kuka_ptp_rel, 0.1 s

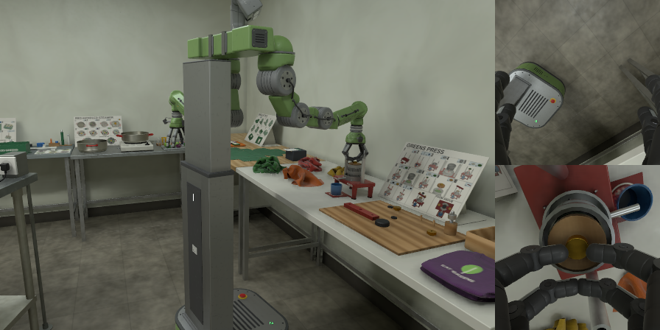R joints -10 38 33 29 136 125 -4, 653 -99 162, 0 0 -100, -86 51 0, 15, tips 19 -15 131, 18 16 131, -18 6 131, -18 -6 131. L joints 100 -10 76 52 110 160 -134, 5 618 201, 0 0 -100, 81 59 0, 126, tips 18 74 147, 18 -74 147, -18 -74 147, -18 74 147. Torso joints 763. Base. Camera -751 -1316 530, 52 82 -22, 85 -53 1

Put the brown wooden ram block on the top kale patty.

R: PTP_REL {A1 -0.04, A2 0.03, A3 0.04, A4 -0.03, A5 -0.03, A6 0.06, A7 0.00}
R: GRIP(0.5)
R: SET_thumb({thumb_x 0.0, thumb_y -2.7, thumb_z 1.3})
R: SET_index({index_x 0.0, index_y 4.4, index_z 3.0})
R: SET_middle({middle_x 0.0, middle_y 4.7, middle_z 2.8})
R: SET_ring({ring_x 0.0, ring_y -3.9, ring_z 3.1})
